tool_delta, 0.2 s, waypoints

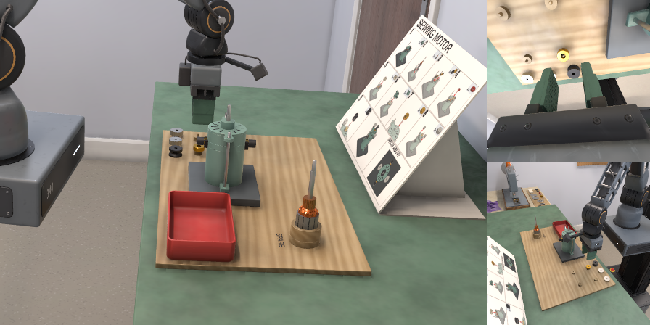R -34 514 1439, 0 100 0, 8 0 -100, 34. Base. Camera 1409, 3 39 92, 100 -8 0

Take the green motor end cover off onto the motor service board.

R509521450500499500503 B500500500
